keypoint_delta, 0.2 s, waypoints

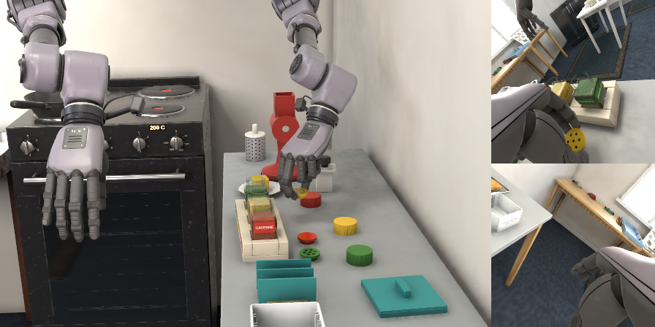R -237 369 940, 0 100 0, 3 0 -100, 96, tips 15 -12 123, 26 105 124, 5 106 125, -16 106 122, -40 102 103. L 93 449 1269, 0 100 0, 67 0 74, 30, tips 15 -24 124, 22 -68 125, 5 -70 126, -11 -40 64, -27 -38 57. Base. Camera 1352, -1 30 96, 100 2 0

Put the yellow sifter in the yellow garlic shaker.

R499500500501500499501500499 L469454469490499488510499511t501492498i500505499m500506498r500500497l500500498 B500500500
